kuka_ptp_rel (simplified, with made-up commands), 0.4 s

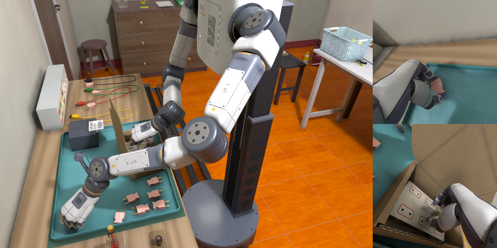R joints 18 6 -72 94 -29 -95 69, 413 16 53, 13 -27 -95, 99 -7 15, 20, tips 15 23 124, 15 71 126, 6 43 74, -10 40 65, -21 39 59. L joints 49 31 -78 61 22 -43 94, 675 240 20, 13 -23 -97, -86 -52 0, 20, tips 15 -21 124, 15 -70 125, 6 -44 68, -10 -40 61, -21 -40 55. Torso joints 843. Base. Camera 540 865 792, -29 -75 -59, -94 35 1

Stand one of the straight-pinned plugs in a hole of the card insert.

R: PTP_REL {A1 0.50, A2 0.17, A3 -0.43, A4 1.41, A5 -0.26, A6 -0.66, A7 -1.42}
R: GRIP(21.9)
R: SET_thumb({thumb_x 0.0, thumb_y -2.1, thumb_z 0.0})
L: GRIP(5.7)
L: SET_middle({middle_x 0.1, middle_y -0.1, middle_z -3.3})
L: SET_ring({ring_x 0.1, ring_y -0.5, ring_z -1.5})
L: SET_little({little_x -0.5, little_y 0.2, little_z -1.9})
